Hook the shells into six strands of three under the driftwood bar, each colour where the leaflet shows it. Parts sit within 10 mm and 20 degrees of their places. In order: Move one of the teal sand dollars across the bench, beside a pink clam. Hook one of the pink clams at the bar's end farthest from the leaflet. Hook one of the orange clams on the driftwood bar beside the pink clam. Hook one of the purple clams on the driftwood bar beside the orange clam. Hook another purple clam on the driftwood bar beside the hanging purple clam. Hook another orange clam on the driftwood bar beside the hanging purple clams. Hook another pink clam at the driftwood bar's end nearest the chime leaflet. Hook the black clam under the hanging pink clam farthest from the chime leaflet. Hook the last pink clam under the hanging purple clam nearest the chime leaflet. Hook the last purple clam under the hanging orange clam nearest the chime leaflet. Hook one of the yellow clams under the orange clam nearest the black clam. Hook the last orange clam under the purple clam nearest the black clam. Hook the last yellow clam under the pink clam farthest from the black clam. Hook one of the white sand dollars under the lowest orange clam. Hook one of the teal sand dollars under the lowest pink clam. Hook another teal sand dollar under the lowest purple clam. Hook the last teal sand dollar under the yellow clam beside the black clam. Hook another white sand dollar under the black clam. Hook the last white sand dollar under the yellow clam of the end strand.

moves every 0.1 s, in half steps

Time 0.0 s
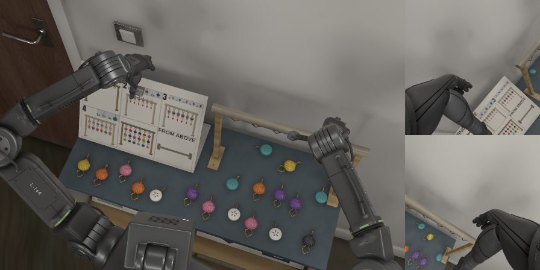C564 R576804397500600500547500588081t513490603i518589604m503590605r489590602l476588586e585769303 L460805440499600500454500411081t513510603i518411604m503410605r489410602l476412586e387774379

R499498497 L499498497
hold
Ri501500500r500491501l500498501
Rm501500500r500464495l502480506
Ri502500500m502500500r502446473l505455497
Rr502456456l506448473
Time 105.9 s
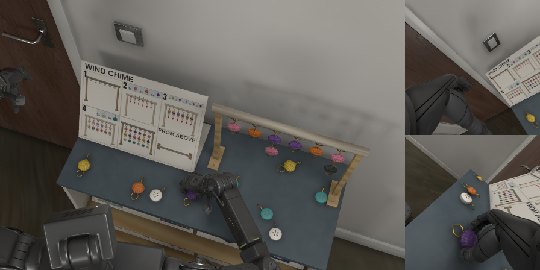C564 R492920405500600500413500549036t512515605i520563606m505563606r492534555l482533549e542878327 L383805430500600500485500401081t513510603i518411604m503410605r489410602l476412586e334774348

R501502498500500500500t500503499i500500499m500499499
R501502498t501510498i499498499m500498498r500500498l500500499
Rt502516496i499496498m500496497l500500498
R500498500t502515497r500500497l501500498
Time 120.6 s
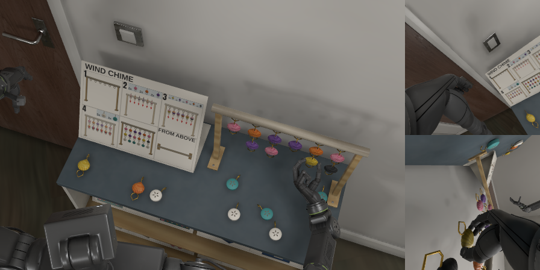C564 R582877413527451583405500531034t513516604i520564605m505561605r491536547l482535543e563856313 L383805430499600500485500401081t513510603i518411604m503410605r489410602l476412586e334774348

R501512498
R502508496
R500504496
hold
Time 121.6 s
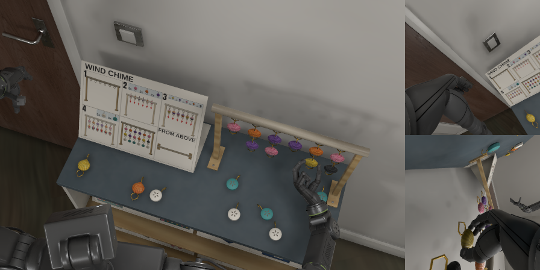C564 R583880413527451583405500531036t513515605i520565606m505562605r491536547l482535543e563858314 L383805430499600500485500401081t513510603i518411604m503410605r489410602l476412586e334774349

Rt500498500i500502500m500503500
R497498497t500498500i500502500m500503500
R495502482t500497500i500503500m500503500
R486504468499500502500i500501500m500503500r500499503l500498502
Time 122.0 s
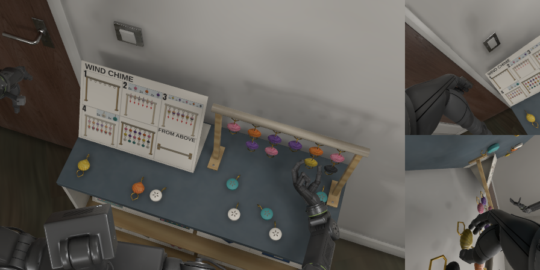C564 R582880412527451583405500531041t513513605i520568606m505565605r491536547l482535543e563858313 L383805430499600500485500401081t513510603i518411604m503410605r489410602l476412586e334774349

R469506462494500508500l500499502
R448506464485502515500r500498506l501498505
R423506477476504524500i500499500r500500504l501499503e515462437
R401506487469504530500r500500503
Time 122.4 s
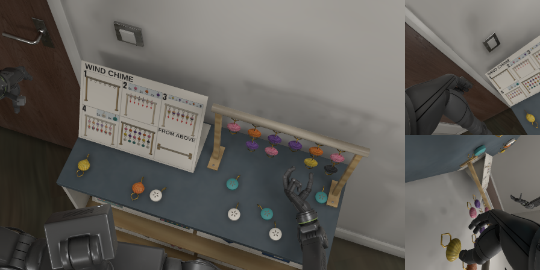C564 R574882407533462586406494534043t513512605i520568606m505567605r491535552l482533547e565853305 L383805430499600500485500401081t513510603i518411604m503410605r489410602l476412586e334774349

R385504498466504533500r500500502l500500501
R379504501464504532500l500500501
R378502505463504534500l500500501
R381502507463504534500r500500501l500500501
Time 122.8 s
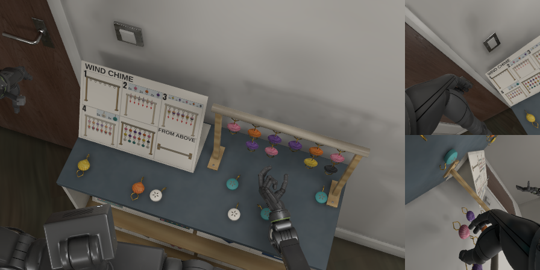C564 R555883408542487590410484540043t513512605i520567606m505567605r491534554l482533548e566848298 L383805430499600500485500401081t513510603i518411604m503410605r489410602l476412586e334774349

R381502507463504534500l500500501
R383502507461504533500e464560469
R383500507463502534500r500499501l501500501e451578472
R382496509466500533500e473550506
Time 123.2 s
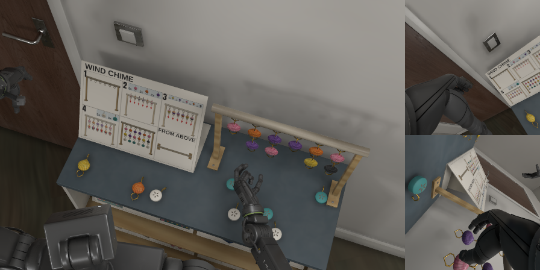C564 R537885409545515588415476548043t513512605i520567606m505567605r491534555l482533550e561856293 L383805430499600500485500401081t513510603i518411604m503410605r489410602l476412586e334774349

R380496508466500533500
R382500509462500531500
R385508508458502532500
R388510505458502532500
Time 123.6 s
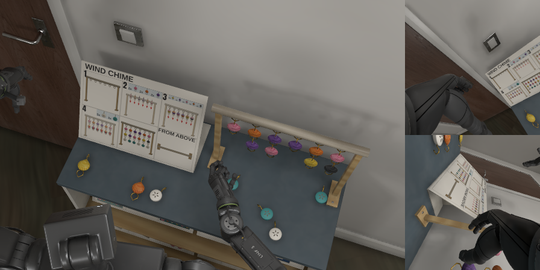C564 R517886411541541582421471554043t513512605i520567606m505567605r491534555l482533550e562858302 L383805431499600500485500401081t513510603i518411604m503410605r489410602l476412586e334774349

R386510505458502532500
R385510504458500530500
R385512504457500529500
R385512504457500529500
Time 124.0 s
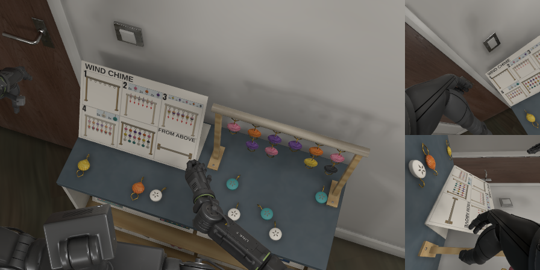C564 R498889411534565568427472562043t513512605i520567606m505567605r491534555l482533550e558865316 L383805430499600500485500401081t513510603i518411604m503410605r489410602l476412586e334774349

R386512505457500529500
R387514503458498530500
R388518501458498530500
R388520501457498529500e435528583
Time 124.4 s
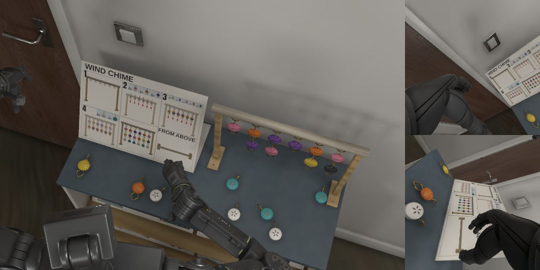C564 R479892411521584550431476569043t513512605i520567606m505567605r491534555l482533550e547874329 L383805430499600500485500401081t513510603i518411604m503410605r489410602l476412586e334774348

R391524500456496526500e436520581
R393528501456494525500e436516577
R398536499456490525500
R400544498455488522500
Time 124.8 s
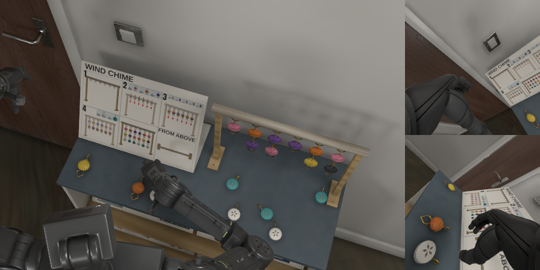C564 R461898411508596527431485571043t513512605i520567606m505567605r491534555l482533550e536877341 L383805430500600500485500401081t513510603i518411604m503410605r489410602l476412586e334774348

R411556498457482518500
R425564497459478513500
R448564499466474507500
R470556498475472502500
